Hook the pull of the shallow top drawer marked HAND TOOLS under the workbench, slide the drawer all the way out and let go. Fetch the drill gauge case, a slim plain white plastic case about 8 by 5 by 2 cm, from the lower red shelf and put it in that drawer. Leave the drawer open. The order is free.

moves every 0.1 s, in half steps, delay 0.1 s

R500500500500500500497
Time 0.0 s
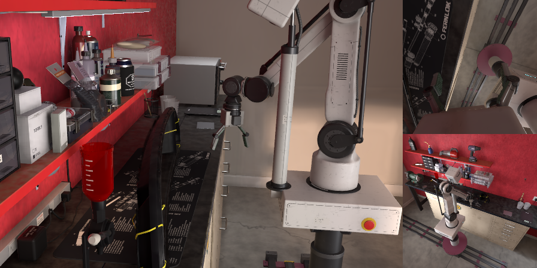C516 R533633683498600501593502537126e622495644

R503502510500506500500
R510502525502518501494
R518506549503534503500
R527508573505550504497
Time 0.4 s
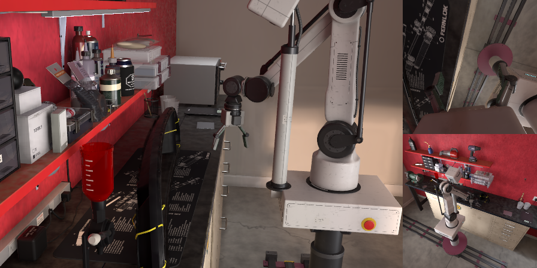C516 R534633686497600502596502529120e622495644

R534510593505564504500
R536512605507572505496
R539512610506576506500
R539514610508576507497
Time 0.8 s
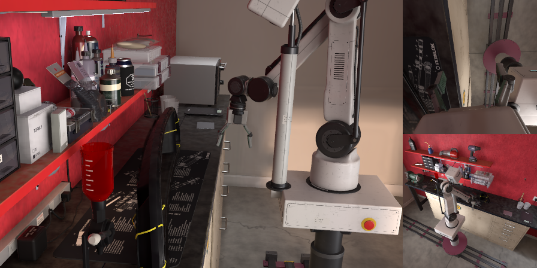C516 R539635700496600505600504497113e620495646

R538514612507576509500
R534516612507576509497
R534516612507576511500
R532518612505576510497
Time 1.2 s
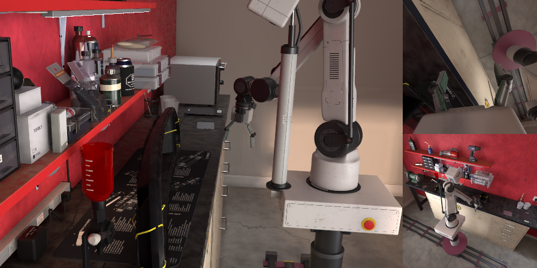C516 R546638720494599511586511451107e615496652

R532518612504576512500
R529518613504576512496
R527520614505576515500
R525520613505576515497
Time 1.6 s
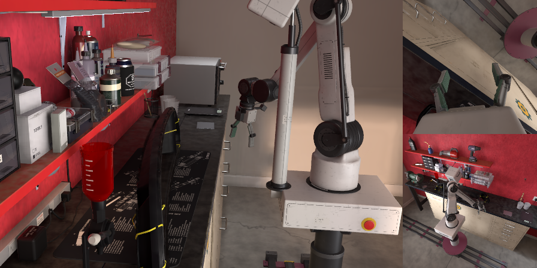C516 R550640736492599515561516423099e612497658

R525522613505576517500
R523522613505576517497
R523522613504576518500
R521524612503574520496
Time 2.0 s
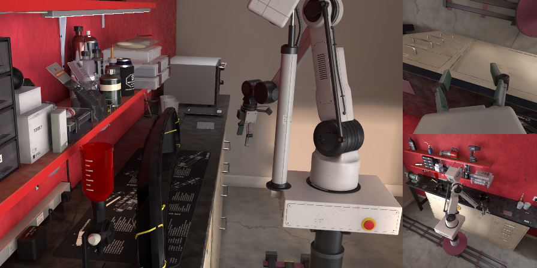C516 R554644755491597520521522405093e608500669

R518524613501574520500
R518526613501574522497
R517526612501574522500
R517528612502574524497
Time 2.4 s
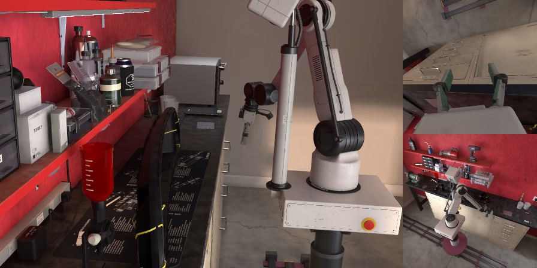C516 R557648776489596525472521407086e604505684

R514528614502574524500
R511530615501572526497
R510530614501572526500
R508530613501572528496
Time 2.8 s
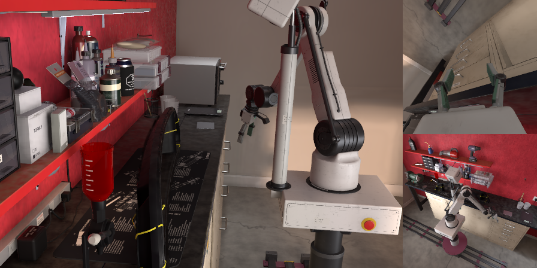C516 R559653792487595530438516423080e603510693

R508530613499572527500
R505532615498572529497
R505532615500572530500
R505534615499570532497
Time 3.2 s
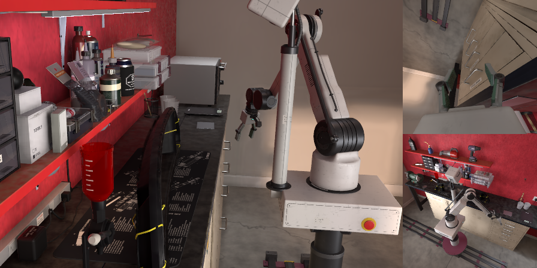C516 R560659814486593535408501460072e601520708

R505532610499568532500
R506532606497566531500
R503526591499556527500
R503520573499544521500
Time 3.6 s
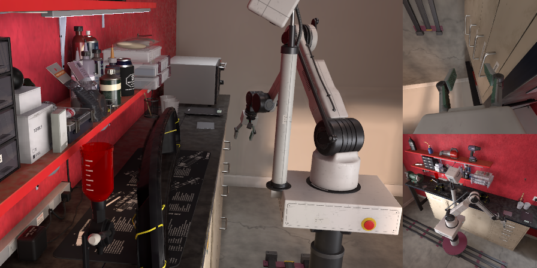C516 R561664831484590539401484496069e600529719

R504514548501530515500
hold
hold
R499500502
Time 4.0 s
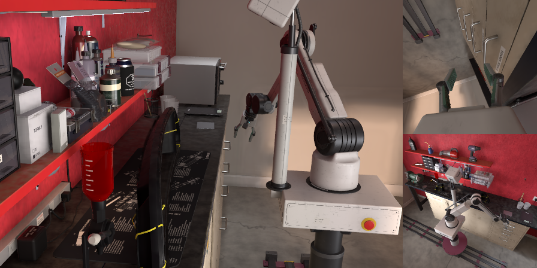C516 R561666837483589542403478509069e600533722

hold
hold
R488512510
R477526522
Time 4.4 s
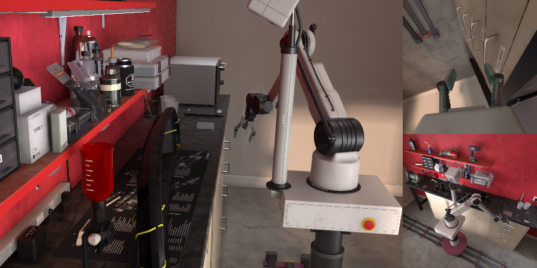C516 R561666837483589542403478509069e600533722

R460546539
R453560547
R455564548
R466564541
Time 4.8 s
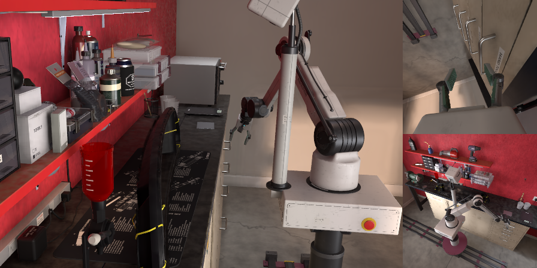C516 R555673843483589542403478509069e597540727

R480558533
R491552524
R512538515501500498500
R537522505
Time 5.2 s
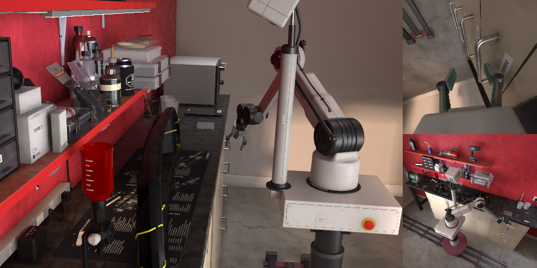C516 R552682849483589542403478509069e594550733

R567508497501500496500
R594502494500500494500
R626500488501502492496
R645500487500502489500
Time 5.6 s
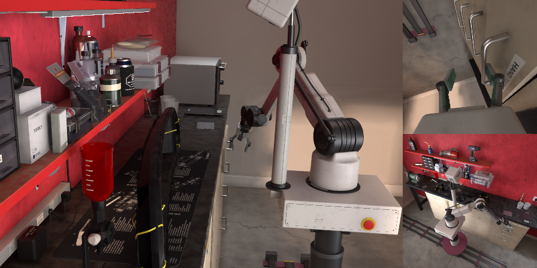C516 R563684848485589542402480509070e599549734

R645500487500502489500
R641500487500500489500
R643500486500500489500
R643500486500502489500
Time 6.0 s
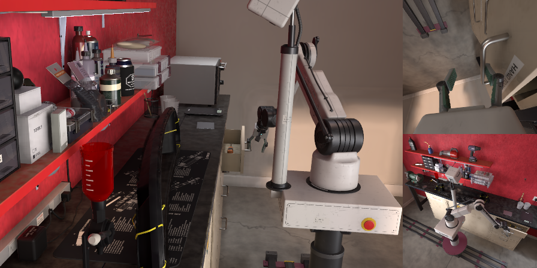C516 R584684847489590543402484509068e606546734

R643500486500502489500
R643498486500502489500
R645498487502502490500
R643498486502502490500
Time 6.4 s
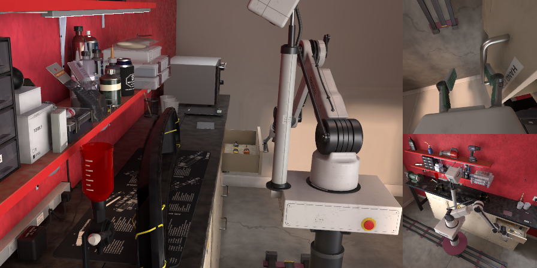C516 R606683844494590543401489509069e616543734

R637498486502502490500
R628498487499502491500
R606500490499502491500
R584500492
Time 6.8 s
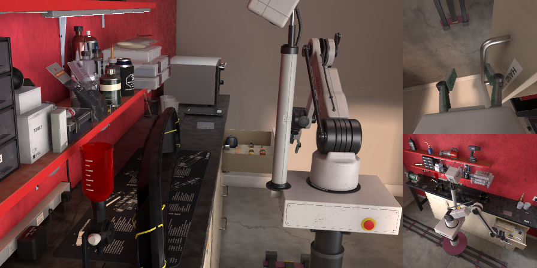C516 R628683842498590544401494509068e626541733

R562500495
R544500495499502496500
R531500496
hold
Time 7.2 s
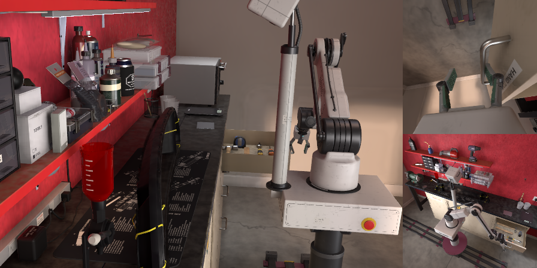C516 R638683841501590543400496509069e632541732

hold
hold
R496484492
R491466484
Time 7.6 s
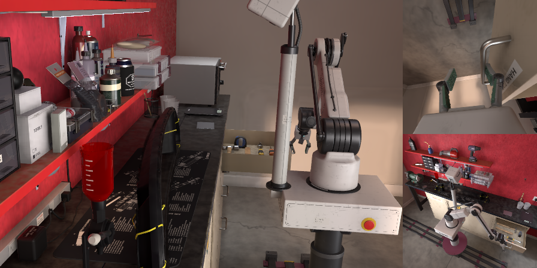C516 R638683841501590543400497509069e632541732

R488434468
R490408456
R488394447500498500500
R483388441500496500500
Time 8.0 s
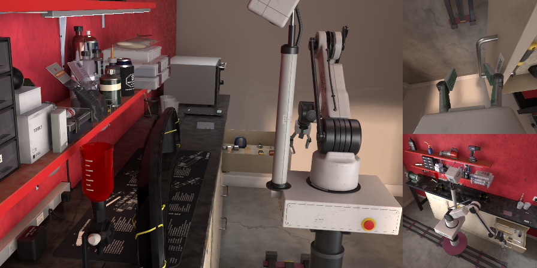C516 R637670835502590543401497510068e631530723

R466388435500492500500
R453390430498490499500
R441392428498486499500
R436394426498484499500
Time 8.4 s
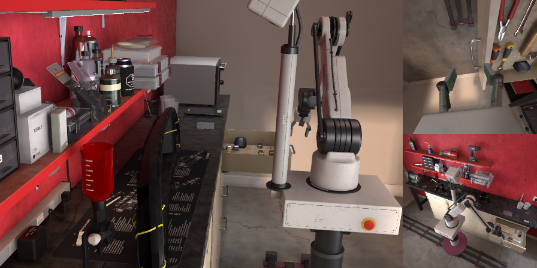C516 R630652824500591543400498504068e628516707

R434394425498484499500
R434394425498484499500
R431396426498484499500
R431396426498484499500
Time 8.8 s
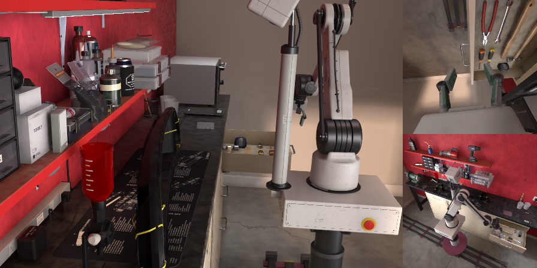C516 R621636813497591541400498496068e625507693

R431396426498484499500
R432394424498484499500
R432394424498484499500
R432396424498484499500
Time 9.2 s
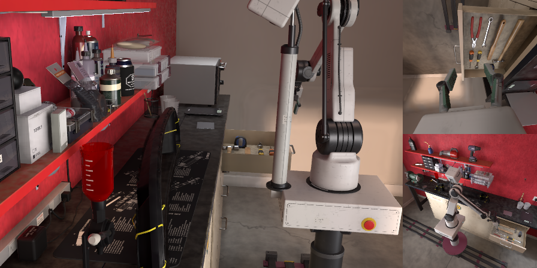C516 R608617799494592540401499486068e623498667

R431396426498482499500
R431396426500482500500
R433394427500484500500
R433394427500484500500
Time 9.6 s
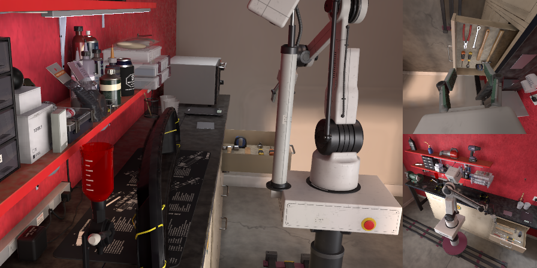C516 R598601789491592538402500478068e624495653

R431394426500484500500
R431394426500482500500
R431394426500482500500
R431394426499484502500
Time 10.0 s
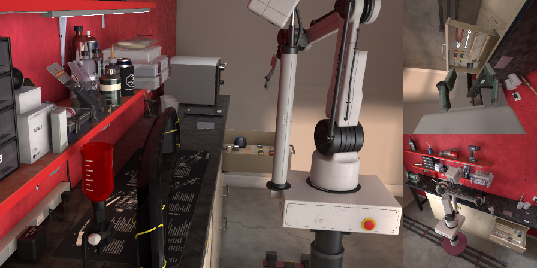C516 R587584776488592537405500469068e628495636

R431394426499484502500
R431394426499484502500
R434398429500484500500
R438404435500484500500
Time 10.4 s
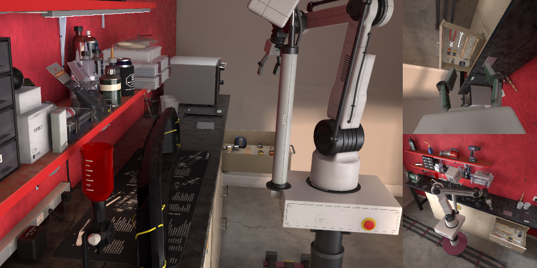C516 R576566764485592536408500461068e633497624

R449420447500488500500
R459440460499490502500
R475464476
hold
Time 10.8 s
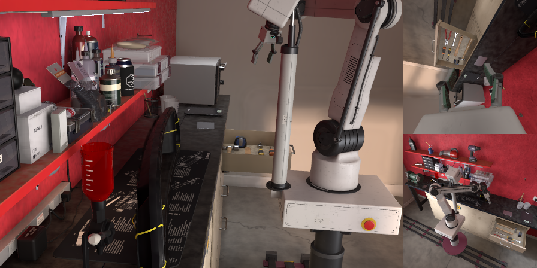C516 R568554755483592535411500455068e637498619

hold
hold
hold
hold
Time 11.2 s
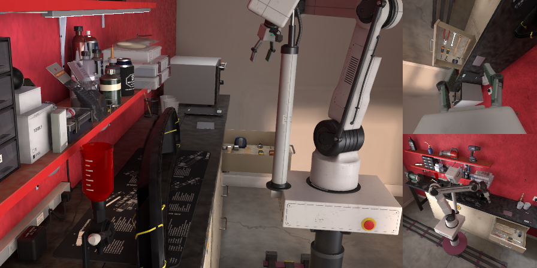C516 R567552754482592534411500454068e638498619

B497500504
B492500512
B486500522
B480500531
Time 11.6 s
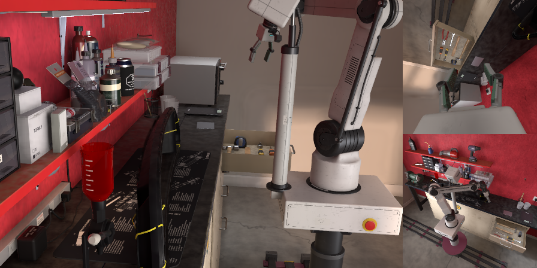C516 R564553751481592534412500452068e638498618

B474501539
B469502547
B463503555
B458505561
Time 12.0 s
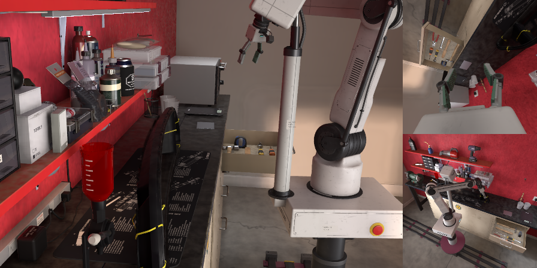C516 R547553728477592531420500440068e639498606

B453508567
B449511572
B446514577
B444518581
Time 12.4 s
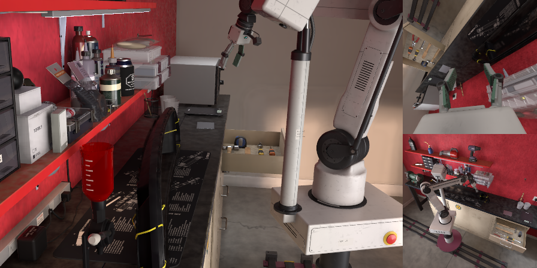C516 R527553694472592526432500427068e639498593

B443523583
B442527584
B443530585
B446533585
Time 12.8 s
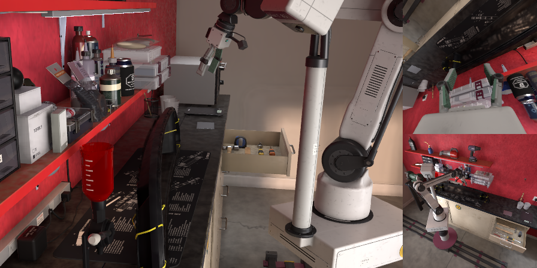C516 R505553642466592519452500412068e639498572

B450536583
B454538581
B459538577
B464537573
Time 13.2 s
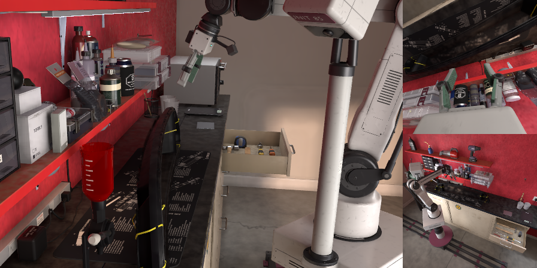C516 R490553586463592510474500403068e638498551

B469536568
B474534562
B479531555
B483527547
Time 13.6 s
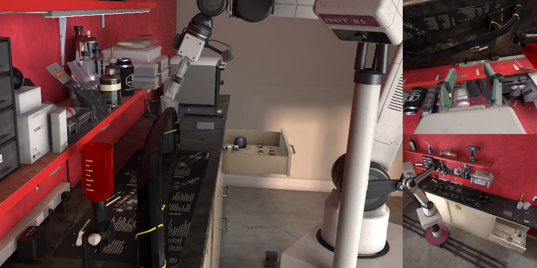C516 R483552537461592502495500400068e635498531

B487522539
B490517531
B493513523
B497508513
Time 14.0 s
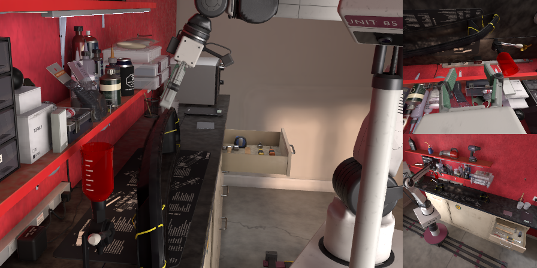C516 R482553517461592498504500400068e634498525

hold
hold
hold
hold
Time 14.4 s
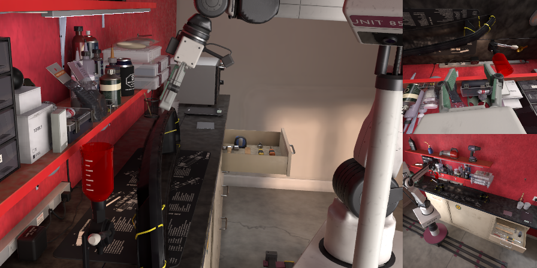C516 R482552514461592497506500400068e634498524

hold
hold
hold
hold
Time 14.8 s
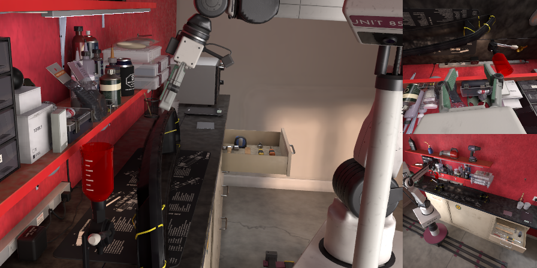C516 R482553514461592497506500400068e634498523

R491498490500500506500
R478496477500502513500
R463494461500502523500
R451492448501504532500
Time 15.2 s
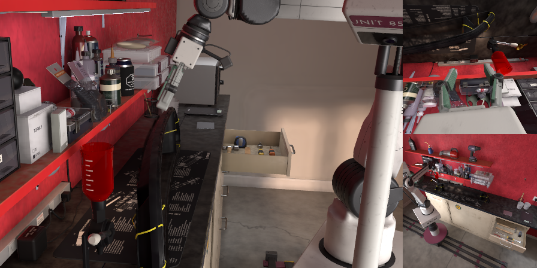C516 R479552511456590498505500400068e634498524

R440490438501504539500
R434488429499504544500
R431488426498504546500
R431488426498502546500
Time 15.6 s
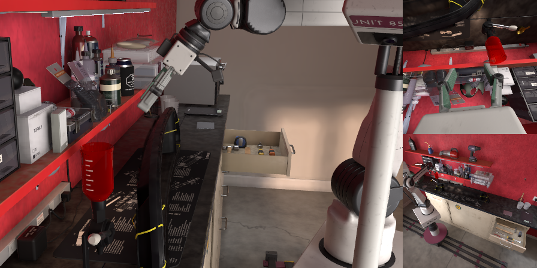C516 R470551502439579499503501400068e634498526

R431486426498502546500
R431486426498502546500
R437486428499502544500
R443488435498502542500
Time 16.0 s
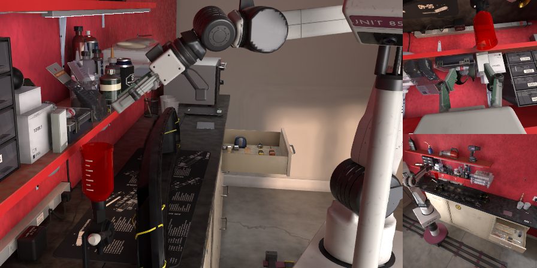C516 R457548489419559500500501400068e628497529

R453490447498502533500
R466492460499500525500
R479496475499500515500
R490498488499500508500
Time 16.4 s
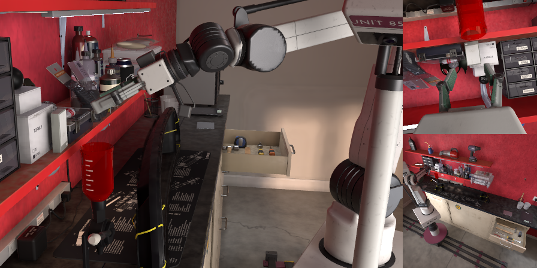C516 R451547481411545501499500400068e623496528

hold
hold
hold
hold
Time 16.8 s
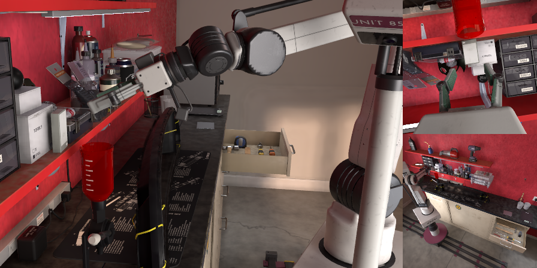C516 R450547480410544501499500400068e622496528

R482506498500502500500
R464512493500504500500
R440522489500506500500
R430526487500506500500
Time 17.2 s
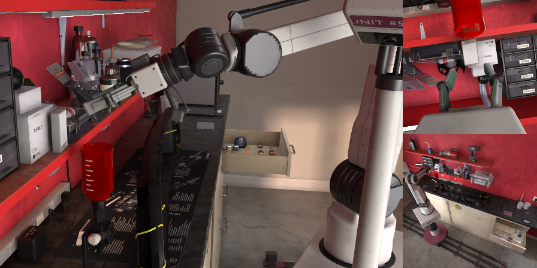C516 R447548480410544502498500400068e620496527

R433528493
R439526497
R449522501500502500500
R457520501
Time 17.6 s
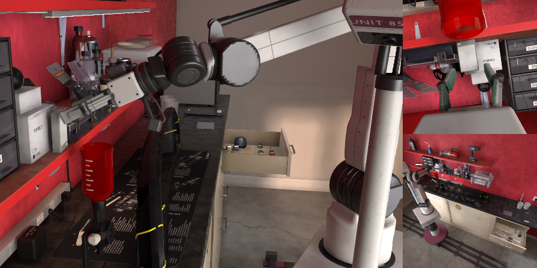C516 R435553479410544504496500400068e606495521

R470514500
hold
R497502501
R500500500500500500479
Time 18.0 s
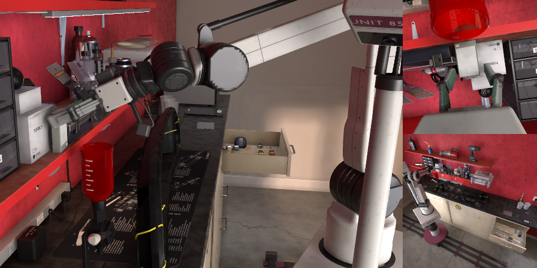C516 R431555479410544504495500400068e602495520

hold
R500500500
hold
hold
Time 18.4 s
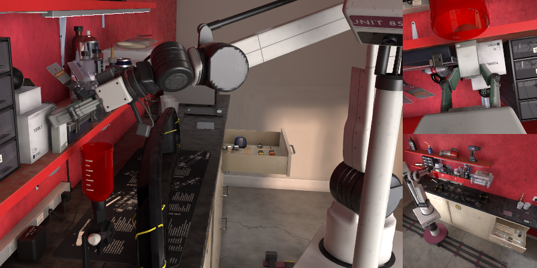C516 R431555479410544504495500400050e602495520

hold
R500500500500500500496
hold
hold
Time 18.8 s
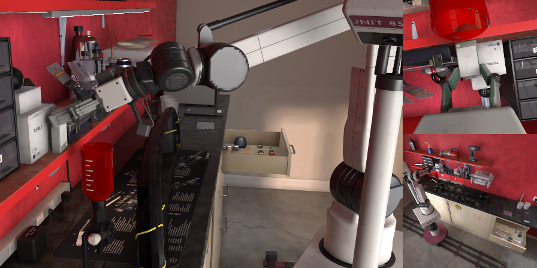C516 R431555479410544504495500400050e602495520

hold
hold
R513486498
R532472499
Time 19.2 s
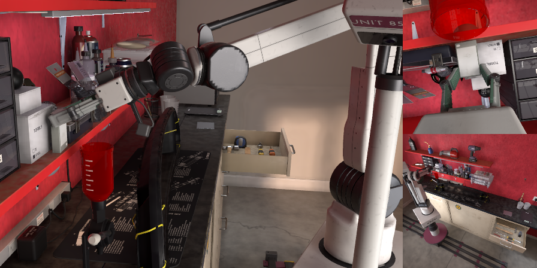C516 R431555479410544504495500400050e602495520

R565462498
R594460500501500498500
R613468516498500489500
R619476537496500477500
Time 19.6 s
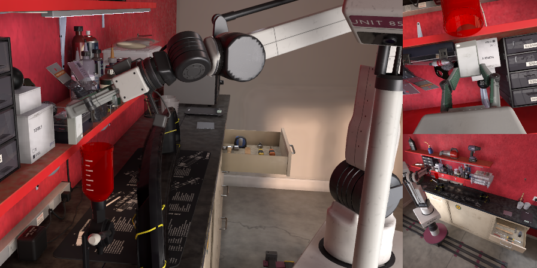C516 R442549479411545504495500400050e611495523

R608488560491502465500
R593498577490502456500
R583502583490504452500
R577506587491504450500
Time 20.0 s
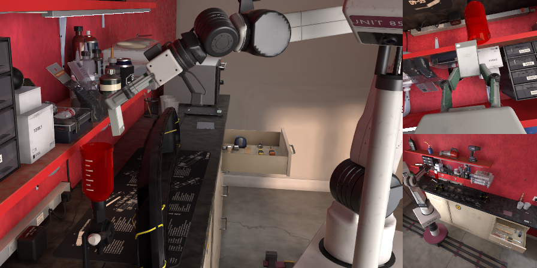C516 R460547488421561503494497400050e628497529

R574506589491504450500
R574506589491504450500
R571504585491504450500
R567504580492504452500
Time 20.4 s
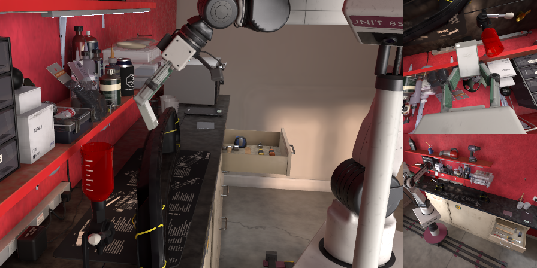C516 R472548503440580500491493401050e634498528

R557502565493504459500
R544502550496502471500
R525500530496502482500
R511502517
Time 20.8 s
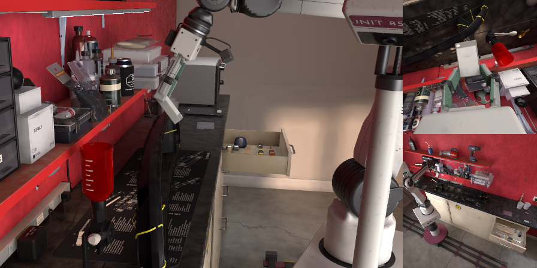C516 R481548513459591498487492401050e635498524

hold
R499500502501500498500
hold
hold
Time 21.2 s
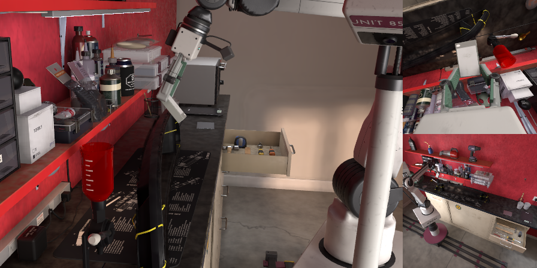C516 R482548514461592497487492401050e634498523

R500500500 B500498498
B502494493
B506489486
B509482477
